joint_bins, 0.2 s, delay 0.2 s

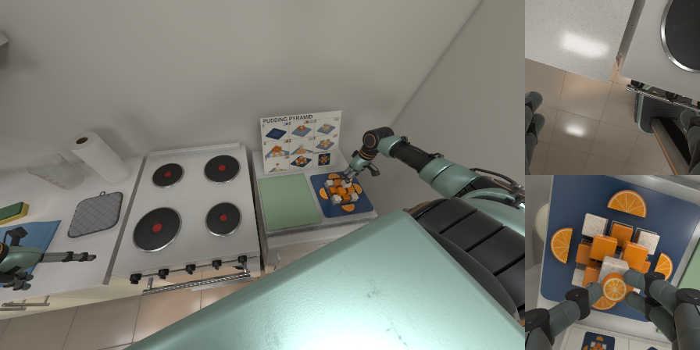R joints -11 67 85 68 -77 -98, 379 -585 141, 0 0 -100, -6 100 0, 20, tips 0 -18 145, 12 18 146, -12 19 146. L joints 4 59 107 62 -102 105, 419 457 244, 0 0 -100, 0 -100 0, 126, tips 0 75 145, 12 -74 147, -12 -74 147. Torso joints 888. Base. Head -24 54. Camera 120 -30 791, 54 -24 -81, -41 -91 0

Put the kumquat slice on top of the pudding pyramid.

129 125 127 125 127 127 10 128 128 128 128 128 128 128 128 128 128 128 128 128 128 128 255 128 128 128 128 128 128 128 128 128 128 128 128 128 128 128
